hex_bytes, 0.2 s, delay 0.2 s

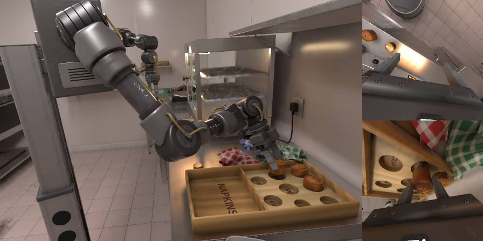R 300 383 669, 39 87 -31, 63 0 77, 47. L -179 231 1284, 0 100 0, -43 0 90, 110. Base. Camera 456, -2 30 95, 100 7 0

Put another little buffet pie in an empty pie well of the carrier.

842800878800800800944800800800800800800000800800800
